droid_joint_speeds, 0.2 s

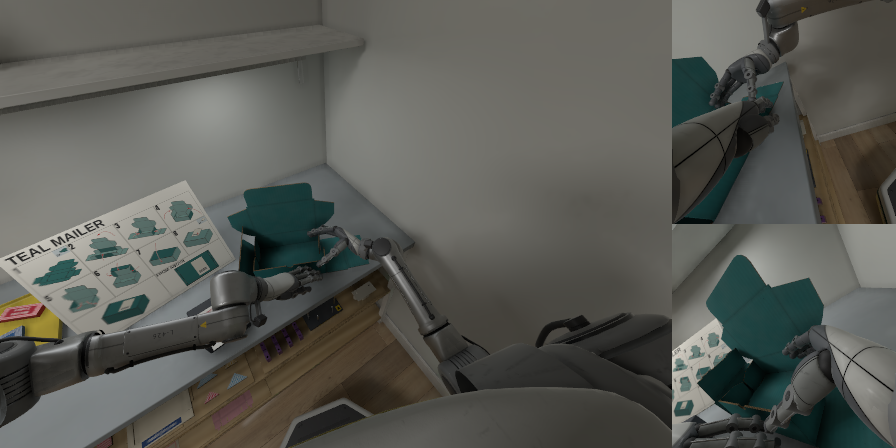R joints 5 13 -5 100 72 -47 16, 597 -116 86, 7 94 -33, 100 -5 7, 100, tips 9 -6 134, 25 108 136, 8 111 135, -5 117 128. L joints 45 40 -86 113 30 -37 39, 461 -9 26, -11 -11 -99, -49 87 -4, 39, tips 30 -105 101, 29 -155 104, 5 -166 110, -21 -156 103. Torso joints 824. Base. Head -19 48. Camera 124 -24 722, 64 -22 -74, -32 -95 0

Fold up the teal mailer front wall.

[-0.07, -0.03, 0.03, -0.09, 0.37, 0.23, -0.91, 0.05, 0.000, 0.000, 0.000, 0.000, 0.000, 0.000, 0.000, 0.000, 0.000, 0.003, -0.010, 0.001, -0.02, 0.12, -0.01, 0.12, -0.01, 0.03, -0.04, 0.63, 0.000, 0.000, 0.000, 0.000, 0.000, 0.000, 0.000, 0.000, 0.000, 0.005, 0.000, 0.006, 0.001, 0.000, 0.000, 0.00, 0.00, 0.00]
